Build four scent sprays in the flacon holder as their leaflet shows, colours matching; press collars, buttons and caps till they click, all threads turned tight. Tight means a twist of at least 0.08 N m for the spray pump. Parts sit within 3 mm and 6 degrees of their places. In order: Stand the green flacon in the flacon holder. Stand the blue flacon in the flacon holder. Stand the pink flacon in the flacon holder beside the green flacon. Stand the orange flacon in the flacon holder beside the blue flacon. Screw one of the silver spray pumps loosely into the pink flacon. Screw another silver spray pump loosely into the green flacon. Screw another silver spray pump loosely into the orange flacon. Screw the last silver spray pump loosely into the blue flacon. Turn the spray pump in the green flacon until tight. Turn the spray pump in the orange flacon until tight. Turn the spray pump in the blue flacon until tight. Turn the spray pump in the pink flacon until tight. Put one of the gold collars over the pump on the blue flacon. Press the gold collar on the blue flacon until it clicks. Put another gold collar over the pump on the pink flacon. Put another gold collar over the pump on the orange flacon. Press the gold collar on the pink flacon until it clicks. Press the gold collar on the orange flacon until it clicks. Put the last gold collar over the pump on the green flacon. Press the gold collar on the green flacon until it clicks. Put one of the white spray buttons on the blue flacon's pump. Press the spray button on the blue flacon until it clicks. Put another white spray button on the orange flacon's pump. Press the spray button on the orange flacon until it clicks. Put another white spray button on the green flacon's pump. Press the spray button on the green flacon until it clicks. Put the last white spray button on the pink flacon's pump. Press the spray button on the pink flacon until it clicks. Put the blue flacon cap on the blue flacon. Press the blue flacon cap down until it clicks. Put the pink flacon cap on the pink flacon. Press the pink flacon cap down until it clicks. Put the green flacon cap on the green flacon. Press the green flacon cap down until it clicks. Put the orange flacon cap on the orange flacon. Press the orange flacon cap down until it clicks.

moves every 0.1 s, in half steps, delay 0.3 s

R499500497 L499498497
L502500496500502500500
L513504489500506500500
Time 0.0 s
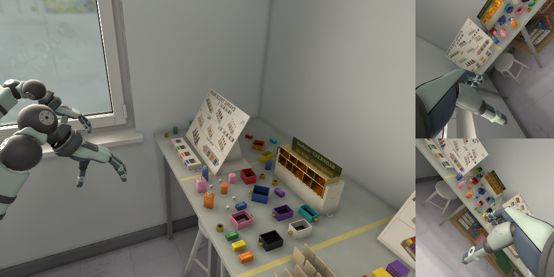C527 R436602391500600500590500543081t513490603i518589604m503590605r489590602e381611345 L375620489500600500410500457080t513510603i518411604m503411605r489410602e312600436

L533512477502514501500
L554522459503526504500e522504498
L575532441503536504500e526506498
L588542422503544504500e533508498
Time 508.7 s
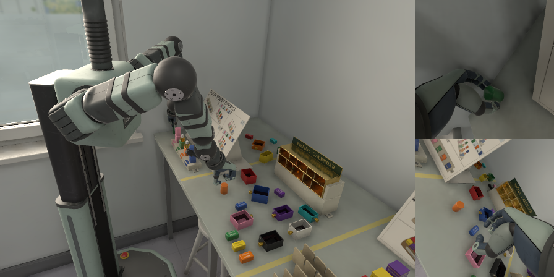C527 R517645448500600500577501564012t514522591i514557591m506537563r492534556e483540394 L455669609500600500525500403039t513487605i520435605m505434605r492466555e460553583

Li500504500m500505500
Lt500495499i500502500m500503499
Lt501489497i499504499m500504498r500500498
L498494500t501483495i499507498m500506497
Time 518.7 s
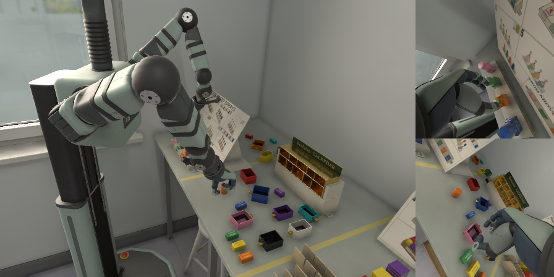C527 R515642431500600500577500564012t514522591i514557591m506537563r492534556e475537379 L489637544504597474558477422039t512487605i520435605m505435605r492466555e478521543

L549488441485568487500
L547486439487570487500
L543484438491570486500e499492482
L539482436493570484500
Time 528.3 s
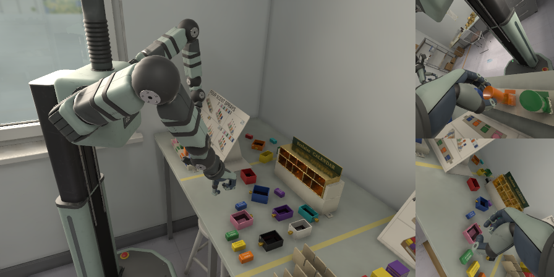C527 R515642431500600500577500564012t514522591i514557591m506537563r492534556e475537380 L479650541500600500536500593023t512478604i520442605m505443605r491464547e479533557

Lt502489498m500504499
Lt502487497i498507498
Lt502485497i498508498m500505499
Lt502485496m500506498
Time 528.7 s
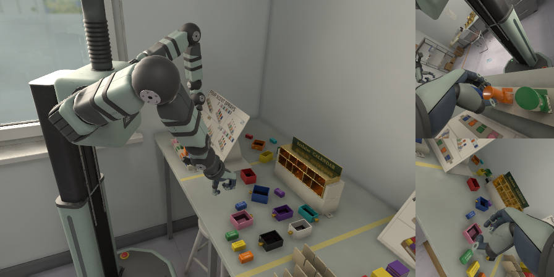C527 R515642431500600500577500564012t514522591i514557591m506537563r492534556e475537380 L479653541500600500536500593023t512478604i520442605m505443604r491464547e481536558

hold
hold
L498498498t501492498i500504499m500503499
Lt499500500i500501500m500500501
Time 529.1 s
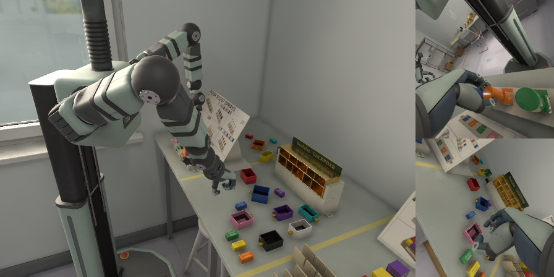C527 R515642431500600500577500564012t514522591i514557591m506537563r492534556e475537380 L479653541500600500536500593022t513478604i519442605m505444604r491464547e481536558

Lt500501500i500499500m500499500
L498496500m500499500
L498486500t500500499i500499500m500499500
L498474498t500501500i500498500m500498500
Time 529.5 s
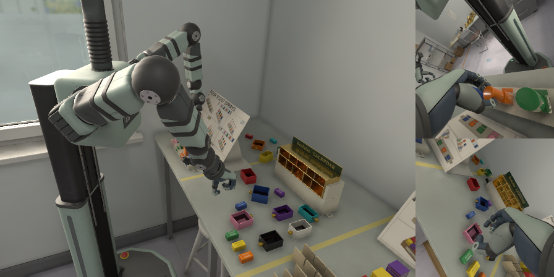C527 R515642431500600500577500564012t514522591i514557591m506537563r492534556e475537380 L479653540500600500536500593025t512480604i520442605m505443605r491464547e481536558

L496472498t500503500i500496500m500497500
L496478498i500497500
L498488498i500499500m500498500r500501503
Lm500498500r500502505
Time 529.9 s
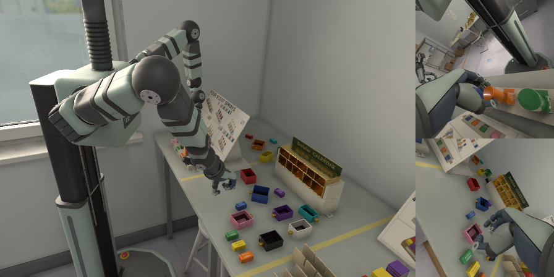C527 R515642431500600500577500564012t514522591i514557591m506537563r492534556e475537380 L479649541500600500536500593029t512481604i520439605m505440605r491464547e479533557

Lt500501500r500502506
hold
Lt500498500i500501500m500501500r500501504
L496500498t500495500i500505500m500505500
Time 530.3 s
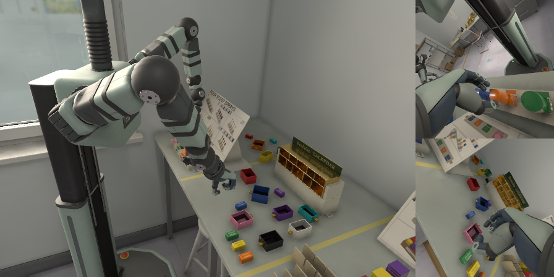C527 R515642431500600500577500564012t514522591i514557591m506537563r492534556e475537380 L479648540500600500536500593033t512483604i520438605m505438605r491466552e479531556

Lt500491500i500508500m500508500
L498502498t500490500i500510500m500510500
Lt500499500i500501500m500501500
Lt501494498i500503499m500503499r500499499
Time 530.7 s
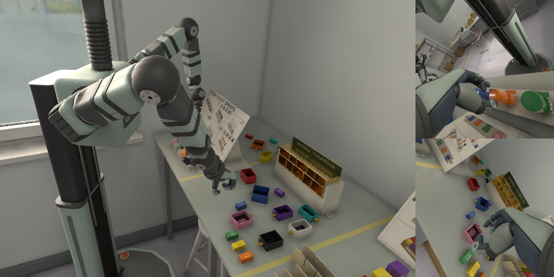C527 R515642431500600500577500564012t514522591i514557591m506537563r492534556e475537380 L478648540500600500536500593027t512480604i520441605m505441605r491467555e479532556

L498500500t500500501i500503500m500502500r501500500
Lt500498500m500504500
Lt500498501i500503501m500504501
L498500498t500495499i500502500m500502500
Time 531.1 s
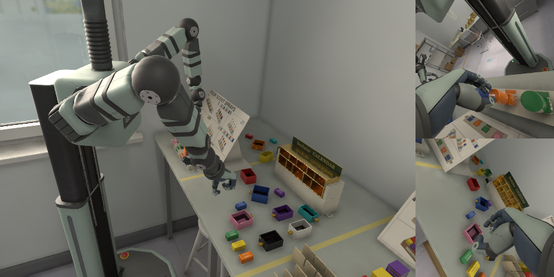C527 R515642431500600500577500564012t514522591i514557591m506537563r492534556e475537380 L479648540500600500536500593013t513473604i520447605m505447605r491466555e479532556

L498502498t501489497i499505498m500505498r500500498
L498508498t500501500i500501500m500501500r499500500
L498512500t500502501
L498514500m500498501r500500501
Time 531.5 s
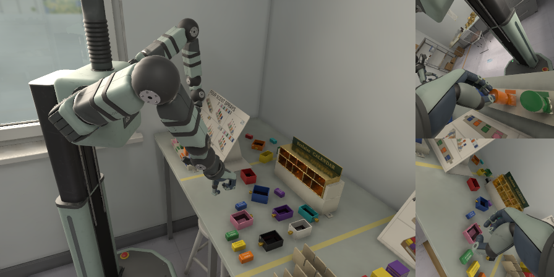C527 R515642431500600500577500564012t514522591i514557591m506537563r492534556e475537380 L479648540500600500536500593007t513470604i520450605m505451605r492467556e479532556

L498516500t499503501
L498518500i501498500
L500522502t499504502m501498501
L500524502i501496501
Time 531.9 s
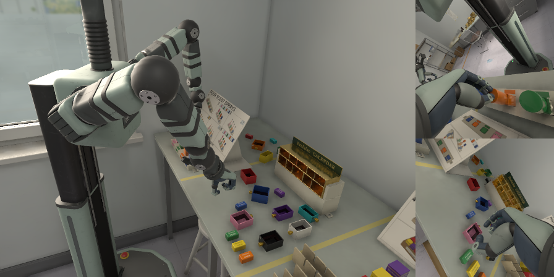C527 R515642431500600500577500564012t514522591i514557591m506537563r492534556e475537380 L478650540500600500536500593003t513468604i519453605m505452605r492467556e480534557

L498526502
Lt498505501m500498501
Lt498506501i501496501
Lm500497501
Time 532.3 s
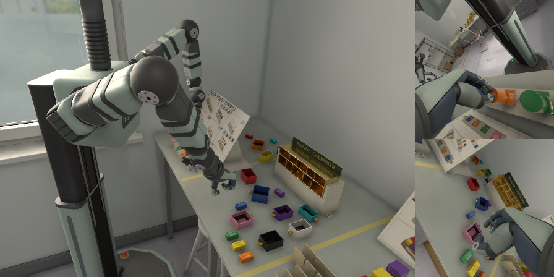C527 R515642430500600500577500564012t514522591i514557591m506537563r492534556e476537380 L479650540500600501536499593003t514468604i520452605m506452605r492467556e480534557

Lt498506502i501495502
L498524504t498509502i501492502m500494502
L498512504t497514502i501487502m500489502
L498500504t497517502i501484502m500487502
L498494502t497519502i500483502m500487502
L496490500t499515501i499497500m500496500
L496486498t501500499i499504499m500503499
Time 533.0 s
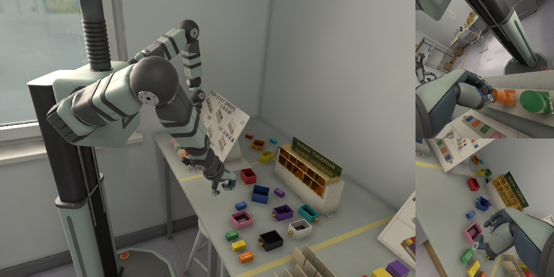C527 R515642430500600500577500564012t514522591i514557591m506537563r492534556e475537380 L479650540500600501536499593011t513471604i520447605m505447605r492467556e480533556

L496484498t502493499i500506499m500505499
Lt502492499
L498494498i500502500
Li500501500
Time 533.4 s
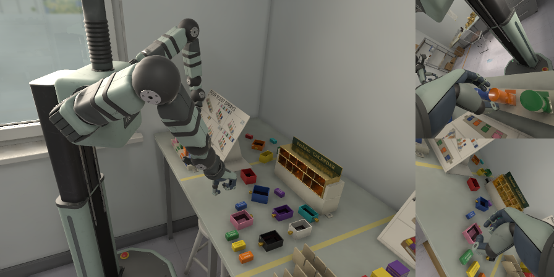C527 R515642431500600500577501564012t514522591i514557591m506537563r492534556e475537380 L479648540500600500536500593031t511485605i520441606m505441606r492467556e478531556

hold
Lt500499500
hold
hold
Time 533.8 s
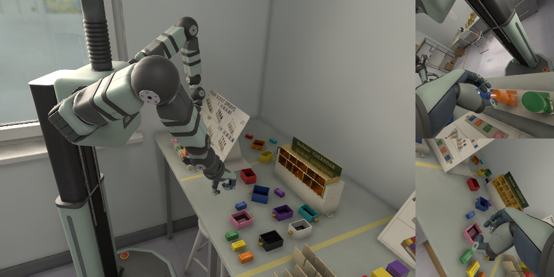C527 R515642431500600500577500564012t514522591i514557591m506537563r492534556e475537380 L479647540500600500536500593023t513479604i520443605m505443605r492467556e478531556

hold
L504482498t500504500i500496500m500496500
L516462497t500507500i500493500m500493500
L540446494t500510500i500490500m500490500
L560440493t500510500i500491500m500491500
L572438490
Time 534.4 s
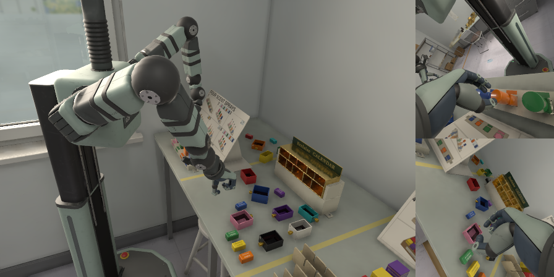C527 R515642431500600500577501564012t514522591i514557591m506537563r492534556e475537380 L480644540500600500536500593026t513480604i520441605m505441605r492467556e477528554

L572440490
L562448493t500501500
L546462496
L524478497
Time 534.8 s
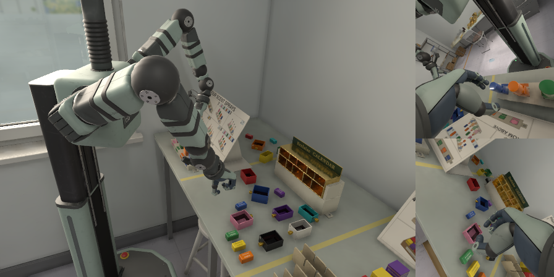C527 R515642431500600500577500564012t514522591i514557591m506537563r492534556e475537380 L492632539500600500536500593046t512490604i520431605m505431605r492467556e473522551

hold
hold
hold
hold
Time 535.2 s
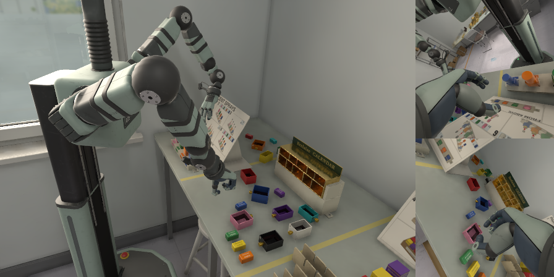C527 R515642431500600500577500564012t514522591i514557591m506537563r492534556e475537380 L501625538500600500536500593047t512491604i520431605m505431605r492467556e472521551

hold
L496502498
hold
hold
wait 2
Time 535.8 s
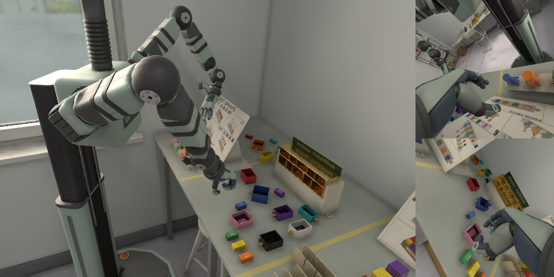C527 R515642431500600500577500564012t514522591i514557591m506537563r492534556e475537380 L501626538500600500536500593047t512491604i520431605m505431605r492467556e472521551

hold
hold
hold
hold
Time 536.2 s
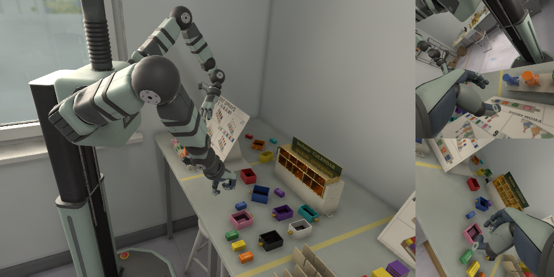C527 R515642431500600500577500564012t514522591i514557591m506537563r492534556e475537380 L501626538500600500536500593047t512491604i520431605m505431605r492467556e472521551

hold
hold
hold
hold
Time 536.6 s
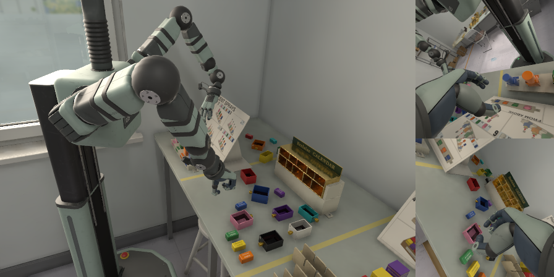C527 R515642431500600500577500564012t514522591i514557591m506537563r492534556e475537380 L501626538500600500536500593047t512491604i520431605m505431605r492467556e472521551

done
